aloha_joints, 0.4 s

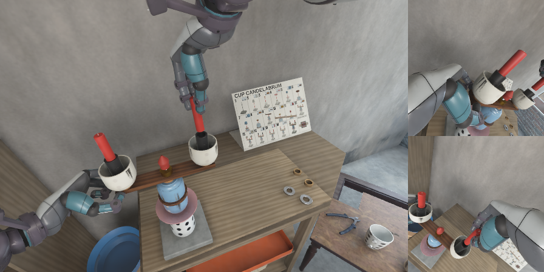R joints 130 35 -99 109 75 -82 82, 690 -38 476, 0 0 -100, 99 -12 0, 9, tips 21 43 153, 34 74 155, 9 71 154. L joints 48 29 -10 86 93 -73 20, 752 164 290, -28 -89 -37, -95 30 0, 19, tips 24 -30 133, 25 -84 135, 9 -55 78. Torso joints 534. Camera 374 142 652, 69 -41 -59, -57 -82 -10
[0.834, 0.498, -0.167, 1.503, 1.631, -1.273, 0.358, 0.16, 0.024, -0.030, 0.133, 0.025, -0.084, 0.135, 0.009, -0.055, 0.078, 2.264, 0.608, -1.735, 1.907, 1.301, -1.439, 1.437, 0.08, 0.021, 0.043, 0.153, 0.034, 0.074, 0.155, 0.009, 0.071, 0.154, 0.534]

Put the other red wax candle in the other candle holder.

[0.834, 0.498, -0.167, 1.503, 1.631, -1.273, 0.357, 0.04, 0.025, -0.039, 0.130, 0.028, -0.073, 0.131, 0.009, -0.055, 0.078, 2.258, 0.620, -1.738, 1.937, 1.269, -1.430, 1.472, 0.00, 0.023, 0.054, 0.150, 0.032, 0.065, 0.152, 0.008, 0.067, 0.152, 0.534]
